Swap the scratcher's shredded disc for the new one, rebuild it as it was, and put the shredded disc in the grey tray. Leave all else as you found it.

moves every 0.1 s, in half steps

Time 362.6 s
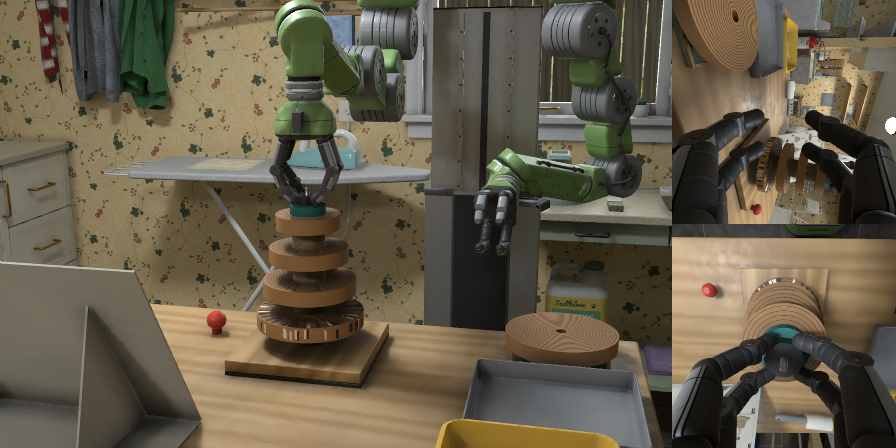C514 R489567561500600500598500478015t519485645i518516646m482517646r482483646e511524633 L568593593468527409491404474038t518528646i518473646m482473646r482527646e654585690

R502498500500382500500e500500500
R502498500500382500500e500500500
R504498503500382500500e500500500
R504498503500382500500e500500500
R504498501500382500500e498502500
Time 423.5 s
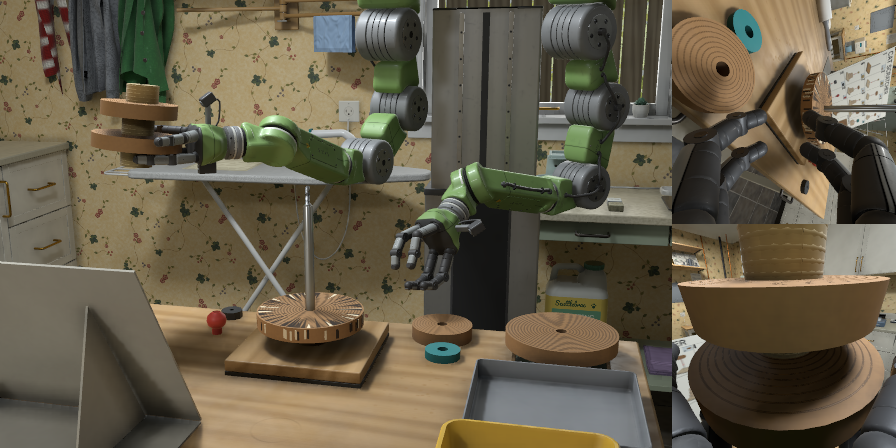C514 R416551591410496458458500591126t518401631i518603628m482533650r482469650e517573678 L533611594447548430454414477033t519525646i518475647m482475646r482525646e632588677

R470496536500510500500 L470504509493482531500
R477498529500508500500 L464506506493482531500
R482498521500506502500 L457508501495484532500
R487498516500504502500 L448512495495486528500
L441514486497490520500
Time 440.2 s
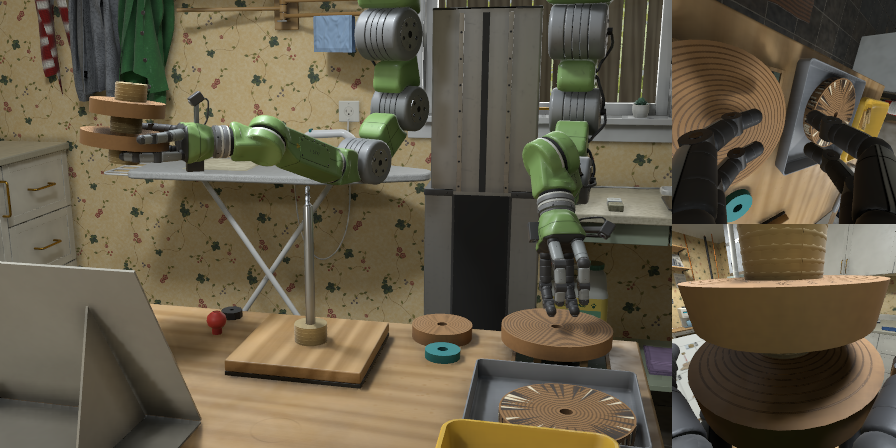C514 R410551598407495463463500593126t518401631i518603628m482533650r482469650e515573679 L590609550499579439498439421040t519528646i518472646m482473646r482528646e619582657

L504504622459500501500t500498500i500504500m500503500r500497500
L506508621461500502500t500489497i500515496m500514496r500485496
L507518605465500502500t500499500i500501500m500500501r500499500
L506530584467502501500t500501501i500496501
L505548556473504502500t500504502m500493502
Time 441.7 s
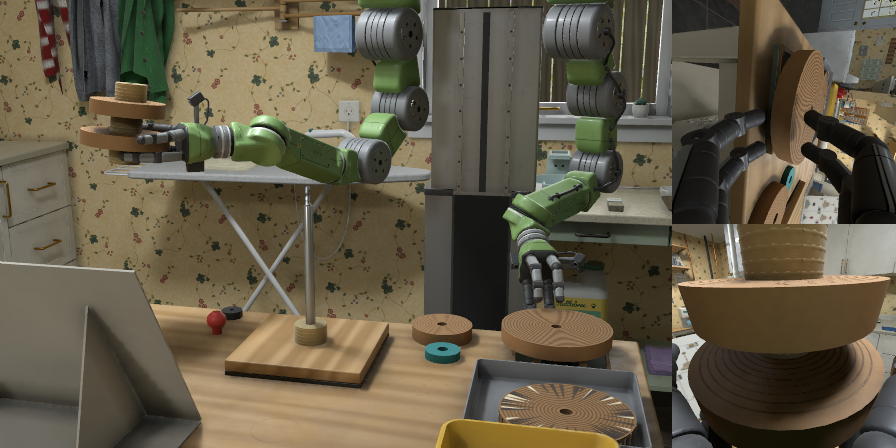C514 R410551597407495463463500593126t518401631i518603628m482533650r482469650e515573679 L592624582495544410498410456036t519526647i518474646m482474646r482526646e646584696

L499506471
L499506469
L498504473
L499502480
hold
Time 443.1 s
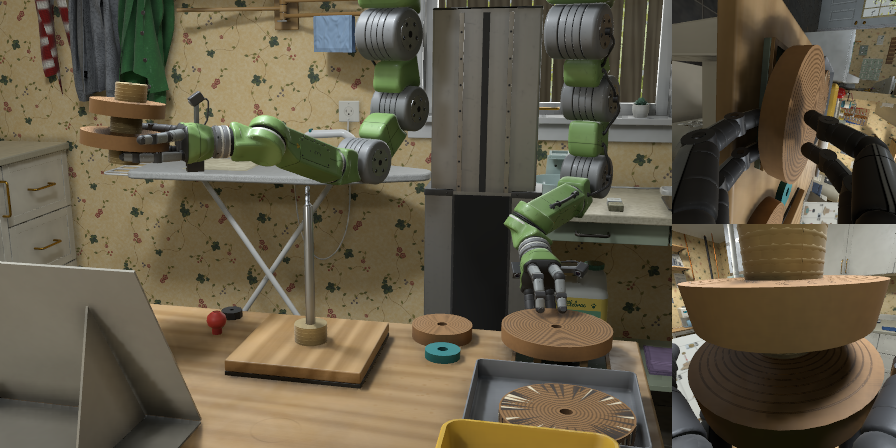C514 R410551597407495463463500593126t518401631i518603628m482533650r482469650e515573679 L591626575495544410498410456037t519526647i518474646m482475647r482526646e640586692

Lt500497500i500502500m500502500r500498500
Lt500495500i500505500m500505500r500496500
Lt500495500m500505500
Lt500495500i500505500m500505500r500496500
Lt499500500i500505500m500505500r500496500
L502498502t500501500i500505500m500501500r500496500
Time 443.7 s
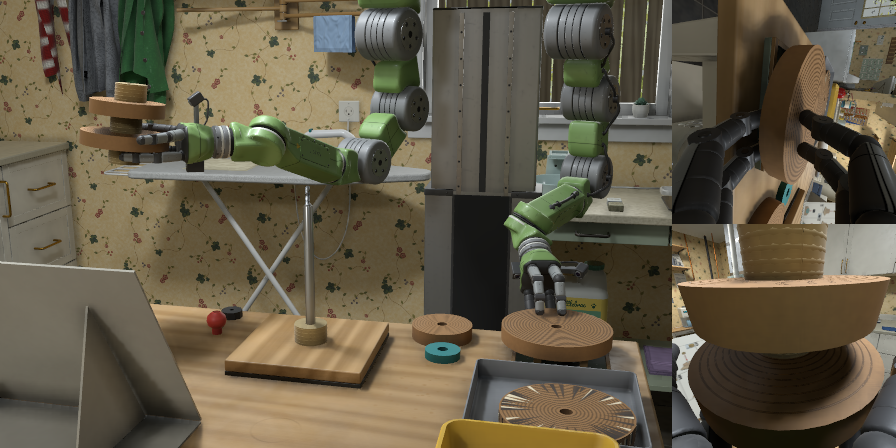C514 R410551597407495463463500593126t518401631i518603628m482533650r482469650e515573679 L591626575495544410498410456026t518522647i518480647m482480647r482522647e640586692

Lt500498500i500501500m500502499r500499500
Lt500488496i500513495m500515494r500487495
Lt500479491i500525488m500528487r500474488
Lt500474488i500534482m500536481r500466483
L502498502m500534482
L502484502
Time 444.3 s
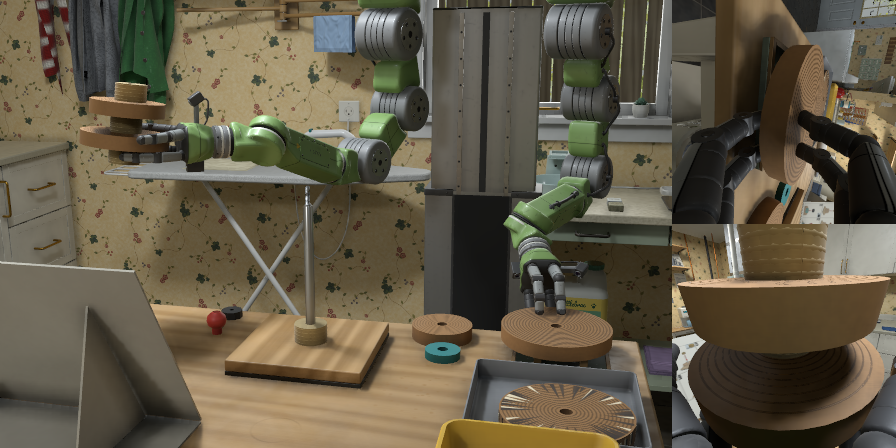C514 R410551597407495463463500593126t518401631i518603628m482533650r482469650e515573679 L591626575495543410498410457020t518519646i518482646m482483646r482519645e640586692

L502470502
L500462502
L496454501i500530485m500532484
L482444501498502502500
L467434503496506501500i500529486m500530485r500467483
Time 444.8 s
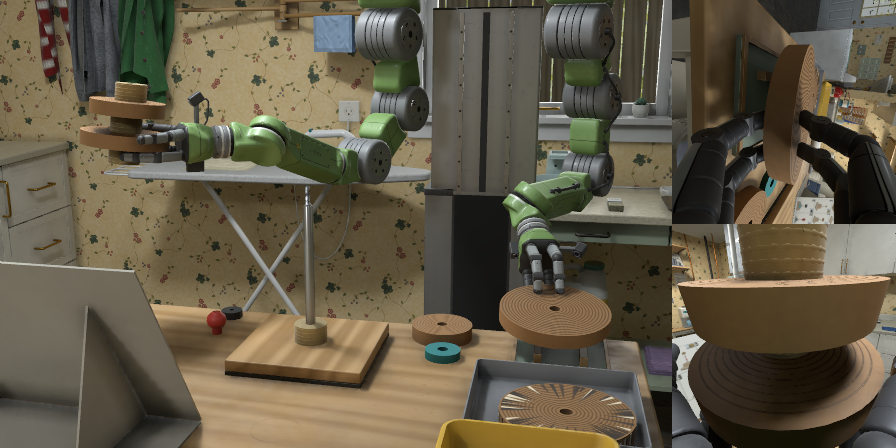C514 R410551597407495463463500593126t518401631i518603628m482533650r482469650e515573679 L589615575494543410498410457019t518519646i518484644m482484645r482519646e641585692

L453418502494508501500
L443404501494510501500
L437398502494512501500
L435396501492512501500
L435394501491512503500
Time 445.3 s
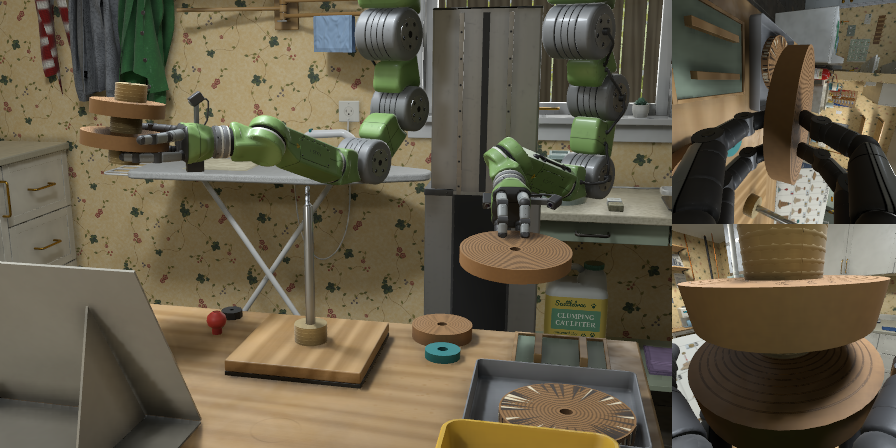C514 R410551597407495463463500593126t518401631i518603628m482533650r482469650e515573679 L575592575486539409495408462019t518519646i518484644m482484645r482519646e637585683

L435396503493514503500
L431398503494514501500
L425404502494514501500
L416416502493514503500
L408430503493516503500
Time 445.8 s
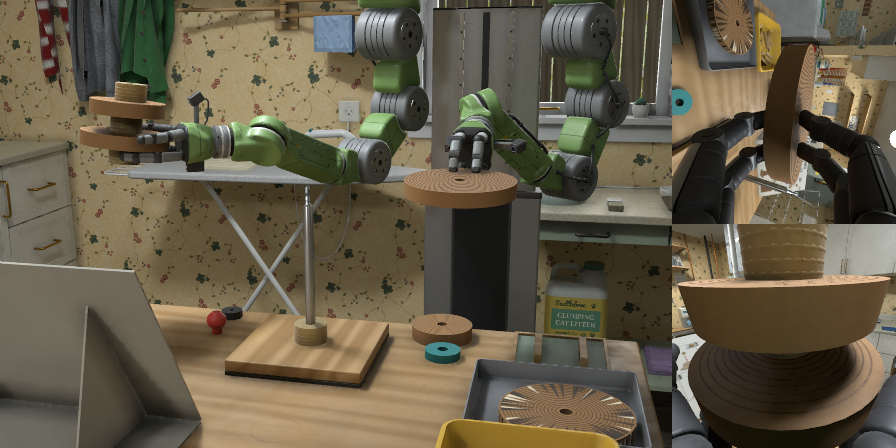C514 R410551597407495463463500593126t518401631i518603628m482533650r482469650e515573679 L551563575473532409491405469019t518519646i518484644m482484645r482519646e622582670

L402448502496516501500
L398464501498518502500
L396480503498518502500
L396492503498518502500
L400498502498518502500
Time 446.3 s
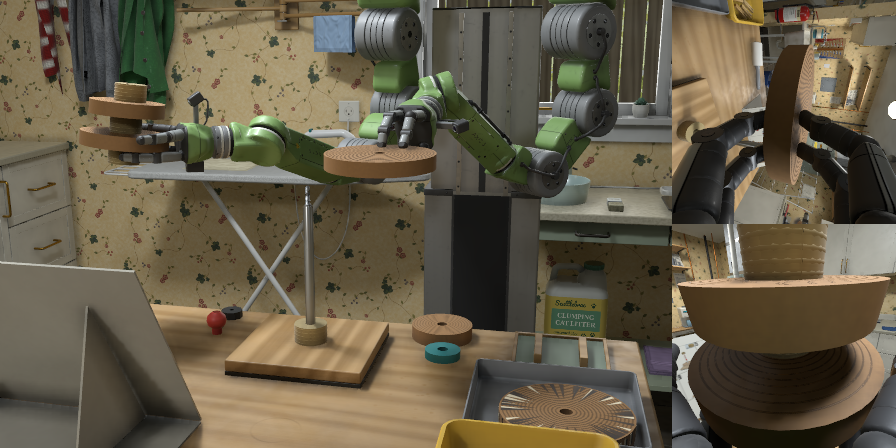C514 R410551597407495463463500593126t518401631i518603628m482533650r482469650e515573679 L522554575460530414487405473019t518519646i518484644m482484645r482519646e604578661

L406500503498516502500t500475488i500528487m500529486r500466482
L418502503500514502500
L435502503500512502500
L455502503500510502500
L473502502
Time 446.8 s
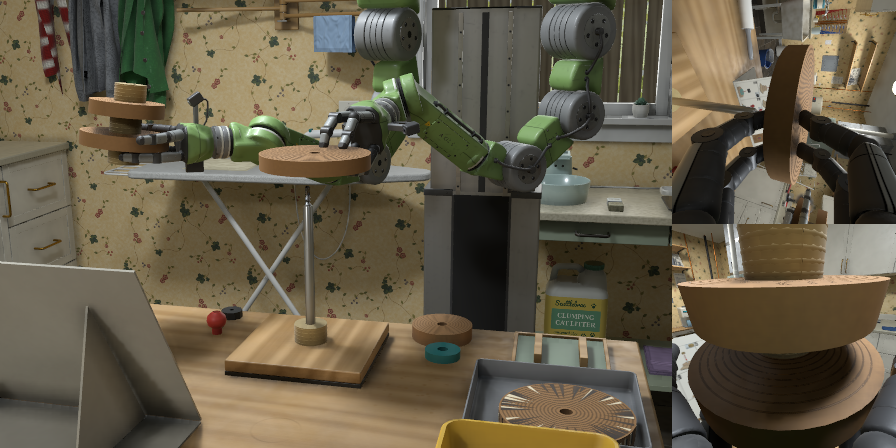C514 R410552597407495463463500593126t518401631i518603628m482533650r482469650e515573679 L501554575450529418485404475019t518519646i518484644m482484645r482519646e592574657

L490502500
hold
L504498503498502500500
hold
hold
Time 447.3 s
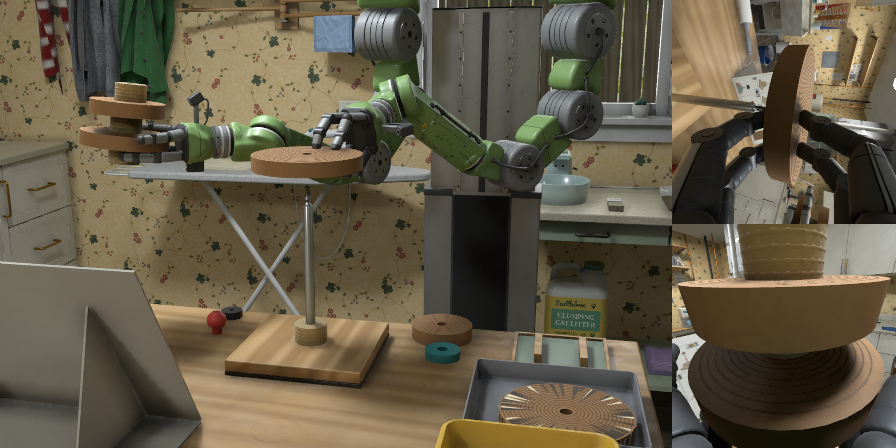C514 R410551597407495463463500593126t518401631i518603628m482533650r482469650e515573679 L498555575449529419484404476019t518519646i518484644m482484645r482519646e591573656

hold
hold
hold
L506496501
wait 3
L502512500507500497500
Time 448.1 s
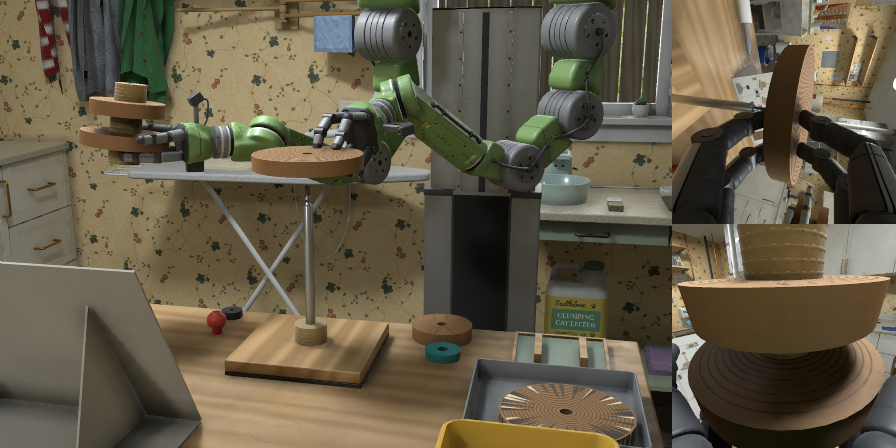C514 R410551597407495463463500593126t518401631i518603628m482533650r482469650e515573679 L499554575449529419484404476019t518519646i518484644m482484645r482519646e592573656

L502528500511500494500m500529487r500466481
L504534501
L504536503
L504538503
L504542503500500500500
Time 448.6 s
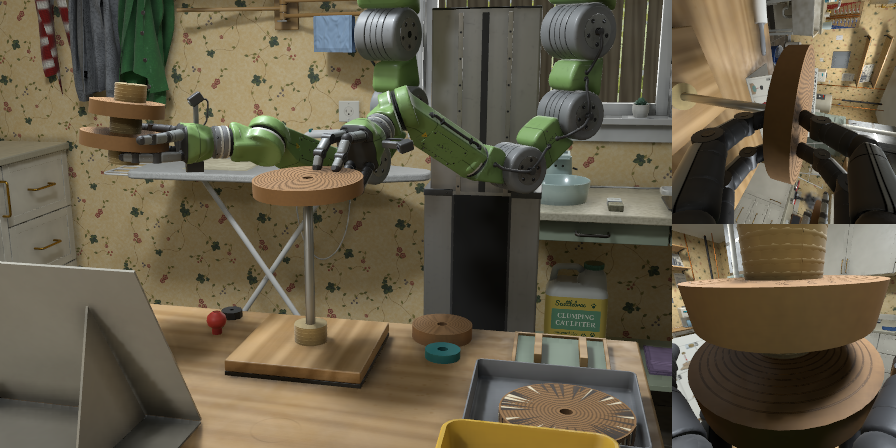C514 R410551597407495463463500593126t518401631i518603628m482533650r482469650e515573679 L498564575450534421481406471019t518519646i518484644m482484645r482519646e593575657

L504542503
L504542503
L502542502
L504548503
L504564503
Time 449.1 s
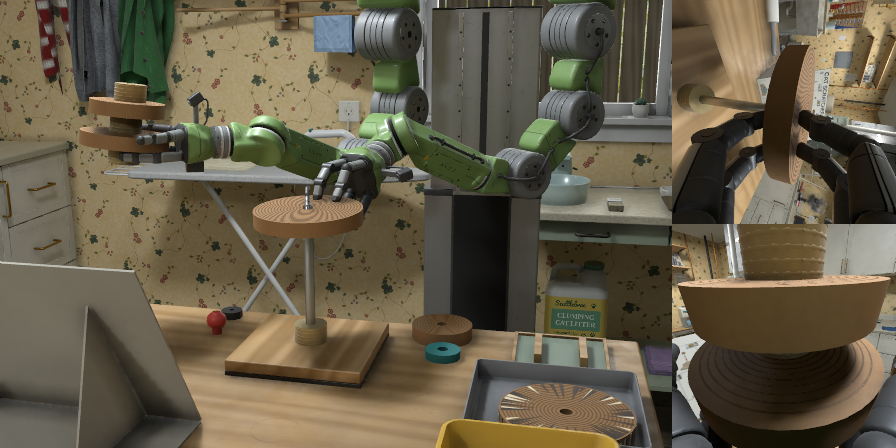C514 R410551597407495463463500593126t518401631i518603628m482533650r482469650e515573679 L498577575450535421481406471019t518519646i518483645m482484645r482519645e596578658

L504582503
L504590503
L504594503
L504594503
L504590503
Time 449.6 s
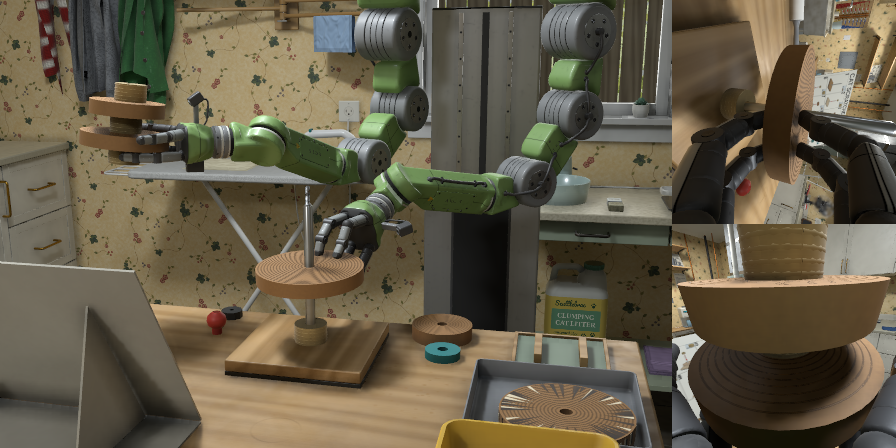C514 R410551597407495463463500593126t518401631i518603628m482533650r482469650e515573679 L498602575450535421481406471019t518519646i518483645m482484645r482519645e599583660

L504576503
L504558503
L502540502
L502526502
L504512503
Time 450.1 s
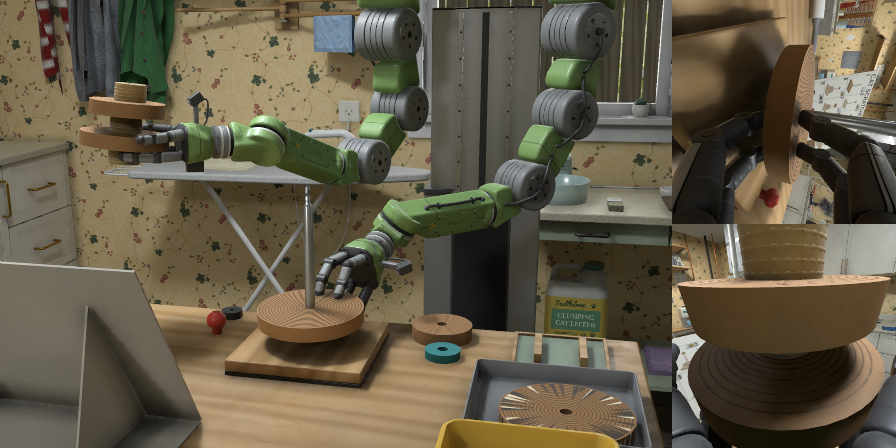C514 R410551597407495463463500593126t518401631i518603628m482533650r482469650e515573679 L498617575450535421481406471019t518519646i518483645m482484645r482519645e598584659

hold
hold
Lt500487495i500515495m500515495r500481492
Lt500499500i500501500m500501500r500499500
Lt500501500i500499500m500499500r500501500
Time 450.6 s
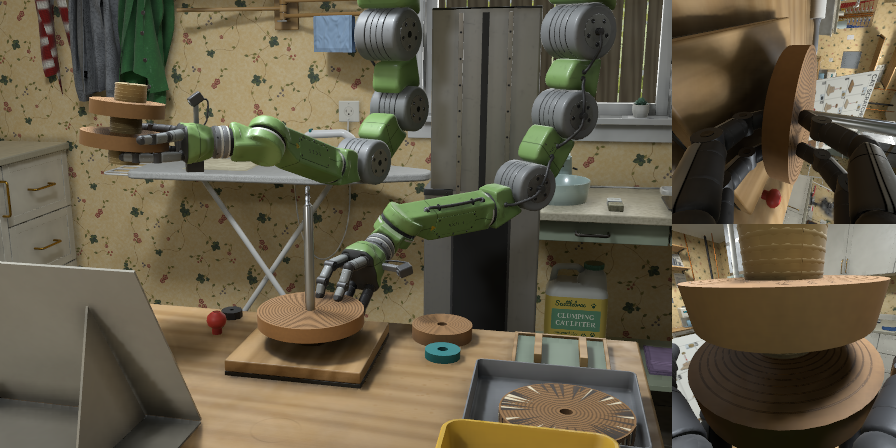C514 R410551597407495463463500593126t518401631i518603628m482533650r482469650e515573679 L498618575450534421481406471023t518520647i518482646m482482646r482520646e598584659

Lt500501500r500501500
L502498502t500501499i500499499m500499499r500501499
Lt500502500i500499500m500499500r500502500
Lt500502500i500499500m500499500r500502500
Lt500501500i500499500r500501500
L509496510r500499500
L518494523r500499500
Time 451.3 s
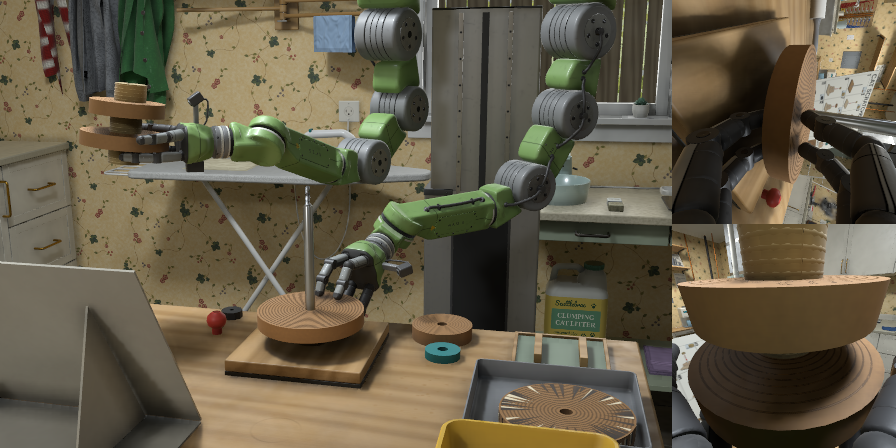C514 R410551597407495463463500593126t518401631i518603628m482533650r482469650e515573679 L499618576450535421481406471028t518523646i518479645m482480646r482523646e599585660

R509496497 L528492537
R516496490500498500500 L535490544
R525494482500494500500 L551484547
R533496471500492500500 L571478550i500498500m500497500r500501500
R543496462500490500500 L585472552t500501500i500497501
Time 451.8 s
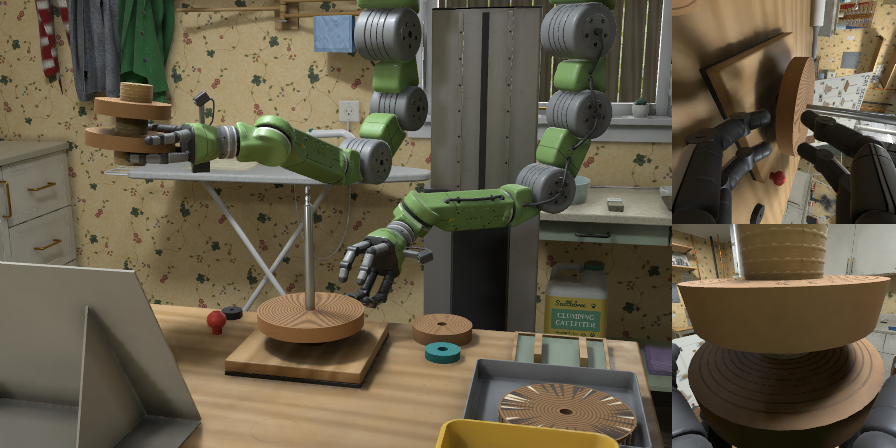C514 R414551593409496460460500592126t518401631i518603628m482533650r482469650e516573678 L511615588450535421481406471028t518523646i518479645m482479646r482522646e614588668

R552496456500486500500 L593470552m500497500r500502500
R558496453500484500500 L596470544498496500500i500498501m500498501r500502501
R562496454500486500500 L598470532498494502500
R566496456500486500500 L603470517498494502500
R569498461500484502500 L605474503498492502500
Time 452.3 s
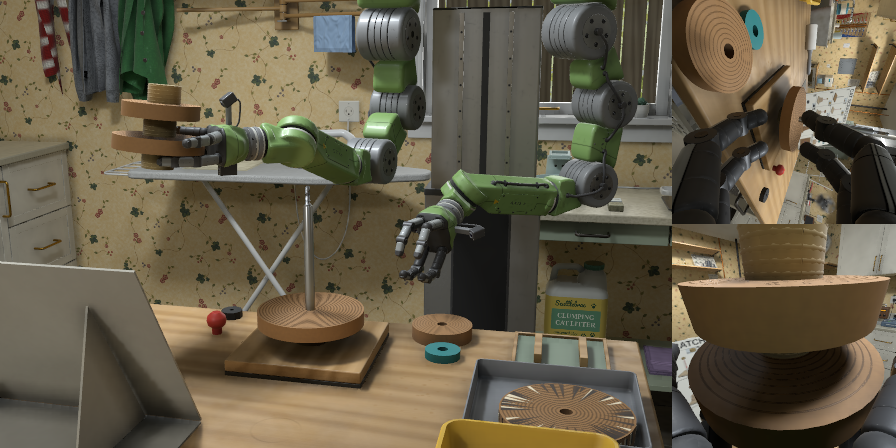C514 R430551580414496448448500586126t518401631i518603628m482533650r482469650e519573678 L537607598451534420482406471032t518524646i518476646m482476647r482525647e639587679

R572498467498484502500 L607476493496488501500
R576498470498484500500 L607476487495488503500
R575496474500484500500 L606476485495488503500
R575496476500484500500 L606476485496488501500
R575498478500484500500 L606476485496488501500
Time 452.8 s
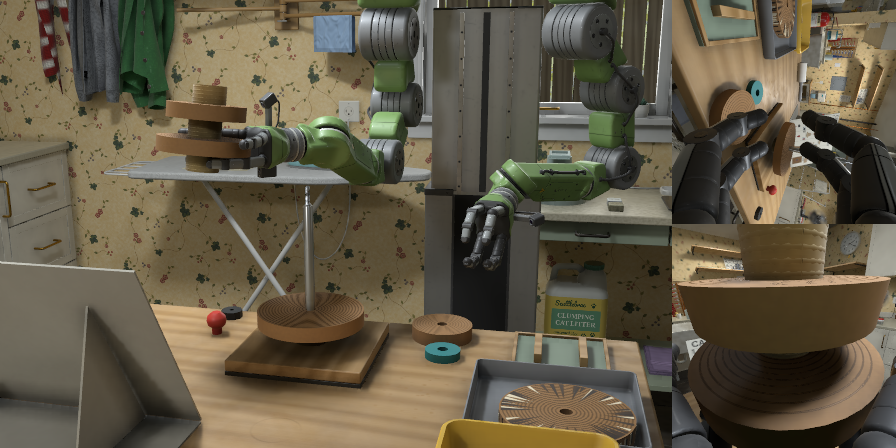C514 R448551571422495438438500578126t518401631i518603628m482533650r482469650e524574681 L563601595458532415486405471032t518524646i518476646m482476647r482525647e654580694

R576498480500484500500 L604476483496488501500
R578498482500484500500 L600478484496488501500
R578498484500484500500 L595480487496490501500
R575498488500484500500 L579482489496492501500
R571496489500484500500e507502509 L554484493496492501500e457470540
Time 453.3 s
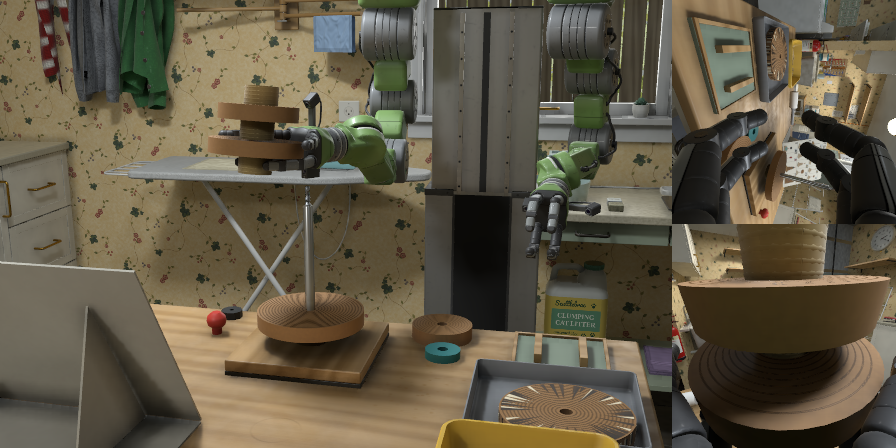C514 R472551565433495426426500567126t518401631i518603628m482533650r482469650e528575685 L592595591466529410490404473032t518524646i518476646m482476647r482525647e647570716

R564498492500486500500e508508511 L531490497498494502500
R558498493498488500500
R550500494500490500500
R541498497500490500500
R535498500500492500500
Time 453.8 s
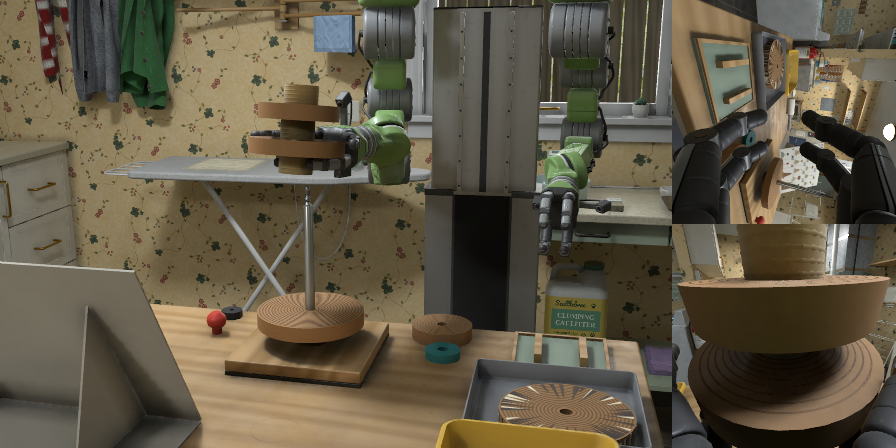C514 R486551563441496420420500559126t518401631i518603628m482533650r482469650e530576687 L596594590469528409492404473032t518524646i518476646m482476647r482525647e644568718

R526498500500494500500
R516498501
hold
hold
hold
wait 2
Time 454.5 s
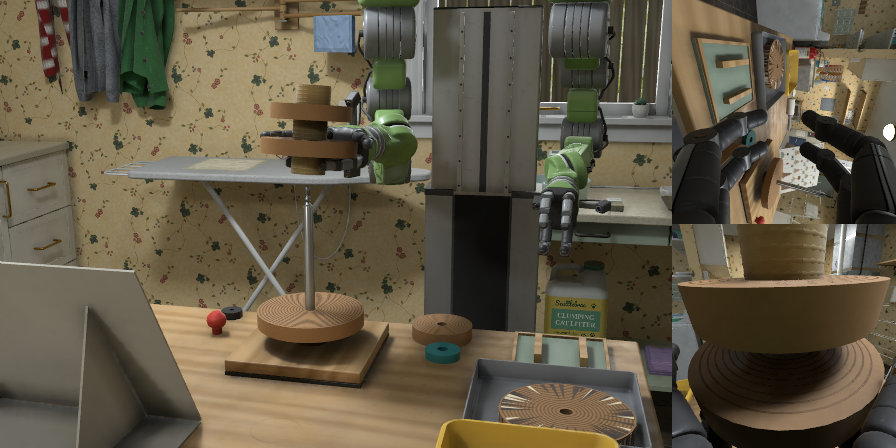C514 R491551563444496418417500556126t518401631i518603628m482533650r482469650e530576688 L596594590469528409492404474032t518524646i518476646m482476647r482525647e644568718

hold
R498498502
hold
hold
hold
R502506502
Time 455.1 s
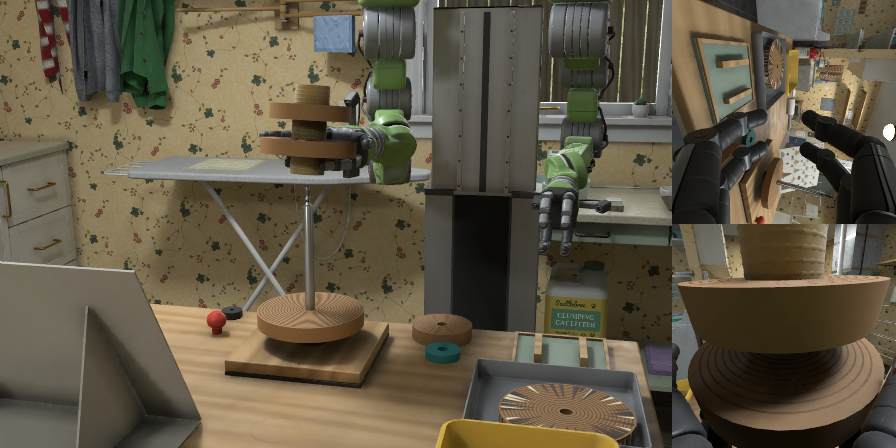C514 R491551563444496418417500556126t518401631i518603628m482533650r482469650e530576688 L596594590469528409492404474032t518524646i518476646m482476647r482525647e644568718

R502516502502500500500
R502522502
R500526502502500498500
R500526500502500498500
R500528500505500497500
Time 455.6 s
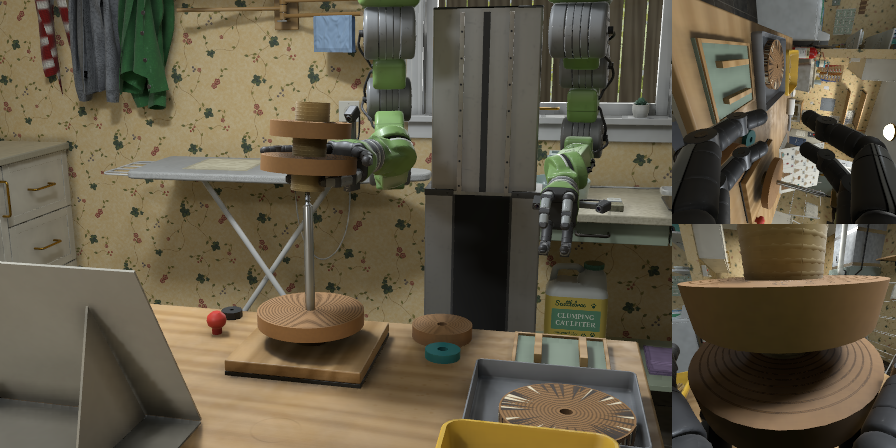C514 R491558563444498418417500556126t518401631i518603628m482533650r482469650e530577689 L596594590469528409492404474032t518524646i518476646m482476647r482525647e644568718

R500528500507500495500
R498528500509500495500
R498528500507500495500
R498530500507500495500
R500532502505500497500
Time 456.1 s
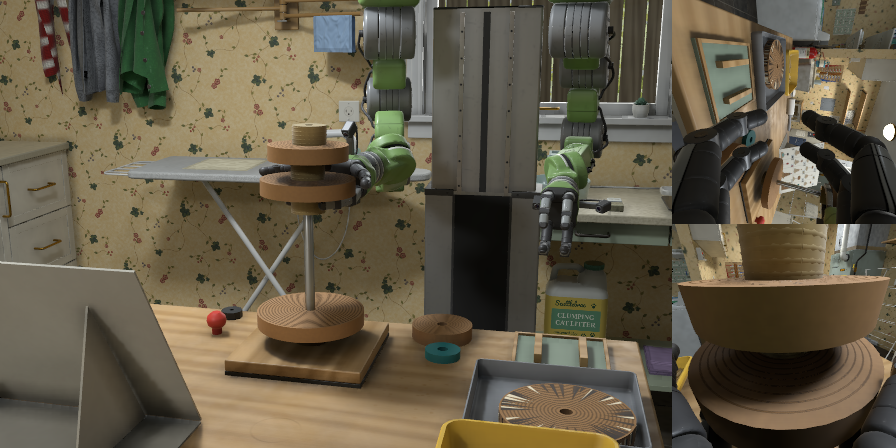C514 R490567562444506418418500557126t518401631i518603628m482533650r482469650e530577689 L596594590469528409492404474032t518524646i518476646m482476647r482525647e644568718

R500532502502500498500
R500532500502500498500
R500532500502500498500
R500532502
R500532502502500498500
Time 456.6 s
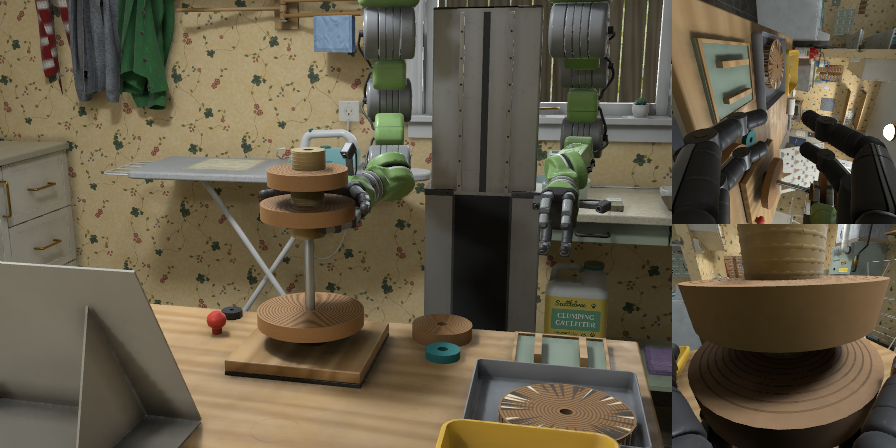C514 R490577562444509418417500557126t518401631i518603628m482533650r482469650e530579690 L596594590469528409492404473032t518524646i518476646m482476647r482525647e644568718

R500528502
R502522502
R502514502
R500502500
hold
